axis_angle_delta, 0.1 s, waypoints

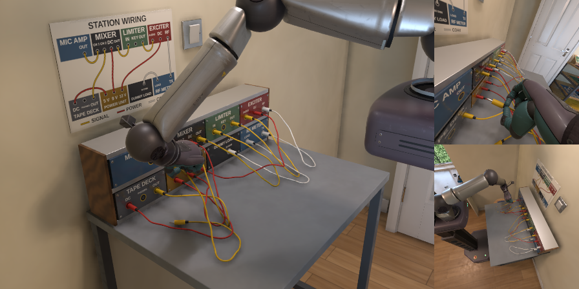R 570 198 135, 37 -23 -90, -10 -97 21, 0, tips 17 38 107, 19 52 108, 6 45 62, -10 43 56, -22 42 51. Base. Camera -76 785 594, 61 -68 -41, -76 -65 -3

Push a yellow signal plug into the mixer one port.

position: 2.1 -5.6 1.3; rotation: -0.81 0.37 -0.45 4.2; gripper: 0.0; thumb: 0.2 1.1 -0.6; index: 0.2 -1.1 -0.7; middle: 0.0 0.1 -0.1; ring: 0.0 0.0 0.0; little: 0.1 -0.1 0.1
base: 0.1 0.0 0.0
